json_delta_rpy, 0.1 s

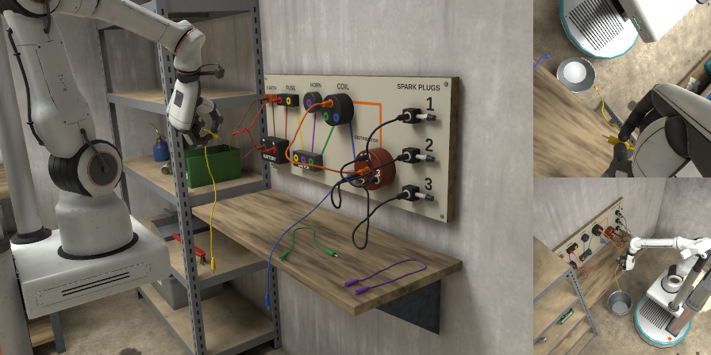R 461 218 1081, 69 35 -63, -70 11 -71, 0, tips 25 52 155, 26 77 157, 9 64 88, -14 61 79, -32 60 71. Base. Camera -118 -1049 1315, 49 83 -26, 85 -52 -7

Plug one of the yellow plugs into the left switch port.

{"arm": {"position": {"x": 4.7, "y": 11.3, "z": -15.3}, "rotation": {"roll": -1.2, "pitch": -2.0, "yaw": 3.4}}}
